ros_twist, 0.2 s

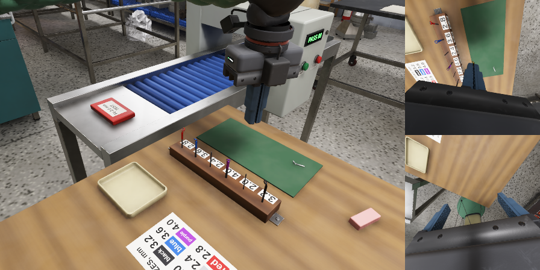R 620 -167 214, 0 0 -100, 0 -100 0, 110. L 966 119 115, 0 1 -100, 90 45 0, 2. Camera 899 -298 365, -4 81 -58, 100 8 4

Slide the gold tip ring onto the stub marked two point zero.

right_twist: {linear: {x: 0.003, y: -0.006, z: -0.002}, angular: {x: 0.01, y: 0.01, z: 0.01}}
right_gripper: {position: 0.110}
left_twist: {linear: {x: -0.011, y: -0.119, z: -0.016}, angular: {x: 1.20, y: 0.31, z: -1.33}}
left_gripper: {position: 0.000}
